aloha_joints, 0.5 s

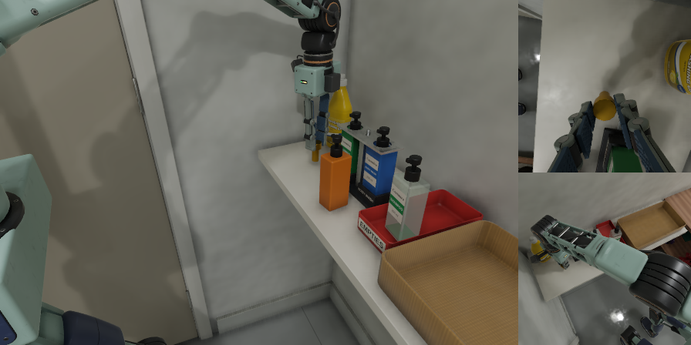R joints -27 68 -12 50 12 64 -90, 654 251 73, 0 0 -100, 95 30 0, 28. Torso joints 351. Camera 213 -367 421, 36 79 -50, 89 -44 -6
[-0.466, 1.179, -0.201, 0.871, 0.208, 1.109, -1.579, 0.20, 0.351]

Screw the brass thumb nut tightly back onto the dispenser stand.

[-0.384, 0.905, -0.119, 1.136, 0.107, 1.109, -2.004, 0.00, 0.351]
